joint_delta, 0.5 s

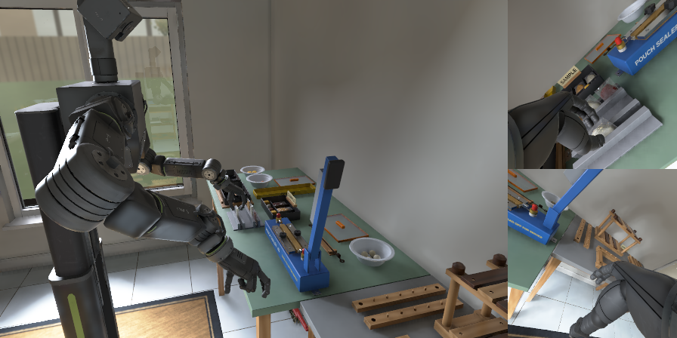R joints 17 87 -66 131 6 -55 100, 344 -359 142, 0 0 -100, 94 -34 0, 74, tips 13 -4 105, 20 83 106, 6 83 105, -9 34 55, -18 33 50. L joints -5 35 -19 106 13 -56 31, 444 256 62, -1 0 -100, -100 -1 1, 20, tips 13 -23 104, 20 -56 105, 5 -55 105, -8 -34 56, -18 -33 50. Torso joints 865. Base. Camera 218 -972 652, 23 92 -32, 97 -25 -2

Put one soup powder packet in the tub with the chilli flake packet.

R500500500500500500500499t500500500i500500500m500500500r500500499l500500500 L500500500500500501500490t500495500i500506500m500507500r500500500l500500500 B500500500
